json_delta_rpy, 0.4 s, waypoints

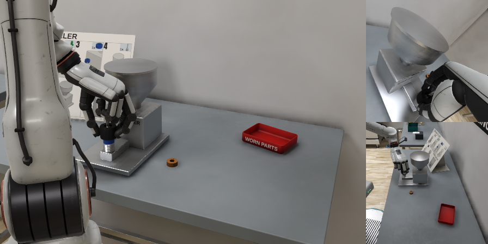R 424 290 103, -1 -1 -100, 70 -72 0, 35, tips 22 38 176, 34 94 178, 8 95 177, -15 61 80, -31 59 72. Base. Camera -225 -498 566, 71 58 -40, 64 -77 1

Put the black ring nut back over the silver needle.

{"arm": {"position": {"x": -0.8, "y": 0.0, "z": -8.0}, "rotation": {"roll": 0.3, "pitch": -0.2, "yaw": 16.5}, "grip": 0.15, "thumb": {"thumb_x": 1.7, "thumb_y": 12.2, "thumb_z": -2.4}, "index": {"index_x": -1.2, "index_y": -7.8, "index_z": -2.0}, "middle": {"middle_x": -0.2, "middle_y": -4.5, "middle_z": -1.3}, "ring": {"ring_x": -0.3, "ring_y": 0.5, "ring_z": -0.3}, "little": {"little_x": 0.8, "little_y": -0.6, "little_z": 0.1}}, "base": {"forward": -0.1, "left": 0.0, "turn_left": 0.0}}
